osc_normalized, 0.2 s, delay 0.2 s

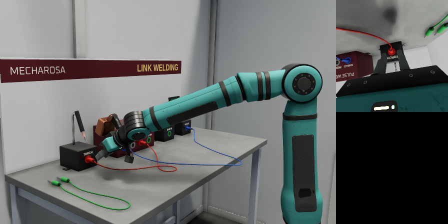R 668 400 77, 76 14 -64, -18 98 -1, 30. Base. Camera -324 1033 452, 70 -69 -17, -70 -71 2

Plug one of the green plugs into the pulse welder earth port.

[-0.073, 0.264, -0.023, 0.006, 0.001, 0.008, 0.46, 0.000, 0.000, 0.000]
